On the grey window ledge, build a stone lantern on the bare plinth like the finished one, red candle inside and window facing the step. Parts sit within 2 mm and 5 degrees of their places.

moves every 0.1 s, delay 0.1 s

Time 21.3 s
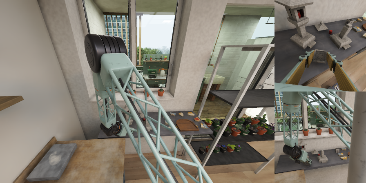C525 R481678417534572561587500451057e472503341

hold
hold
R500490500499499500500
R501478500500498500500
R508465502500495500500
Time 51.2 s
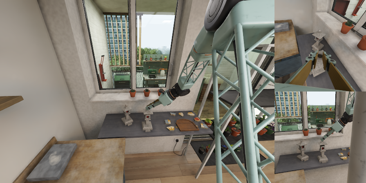C525 R526624433436570531544500590021e568472335

hold
hold
hold
hold
R501503500
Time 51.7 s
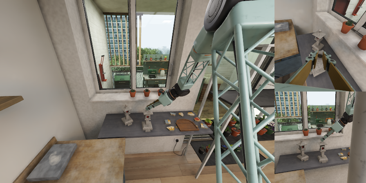C525 R526624433436570531544500590021e568472335

R501507500
R500509500501499501500
R500507500
R501505500500500500500
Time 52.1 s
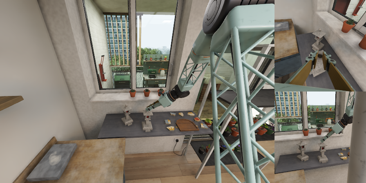C525 R526628433435569531543499590021e569474337

R500504500
R500503500
R500502500
hold
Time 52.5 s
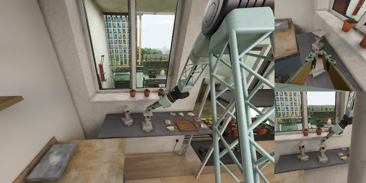C525 R526629433435569531543499590021e569474338

hold
hold
R500501500500500500517
hold
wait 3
